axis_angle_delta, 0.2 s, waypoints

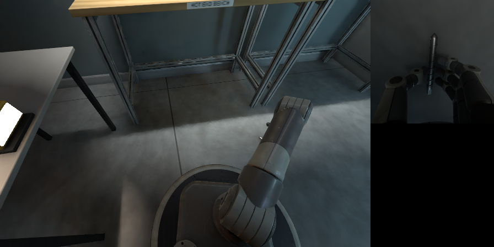R 572 -426 42, 0 0 -100, 75 -66 0, 17, tips 0 -22 176, 30 20 178, 0 19 178, -30 19 178. Base. Head 4 55. Camera 12 162 1006, 58 4 -82, 7 -100 0

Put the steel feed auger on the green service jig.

position: -0.1 0.1 0.0; rotation: 0.01 0.02 -1.00 1.0; gripper: 2.8; thumb: 0.0 -0.5 0.0; index: 0.0 0.5 0.0; middle: 0.0 0.6 0.0; ring: 0.0 0.6 0.0
base: 0.0 0.0 0.0
